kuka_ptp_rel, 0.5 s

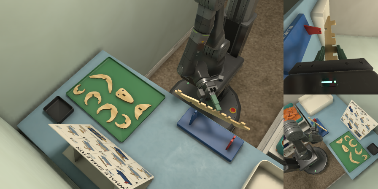R joints 1 26 128 117 72 -74, 384 212 171, 54 83 -10, -5 15 99, 39. Torso joints 355. Base. Camera 951 363 1185, -36 -39 -85, -65 75 -7

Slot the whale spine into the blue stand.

PTP_REL {A1 -10.18, A2 15.12, A3 2.49, A4 24.61, A5 12.31, A6 -10.49}
GRIP(26.9)
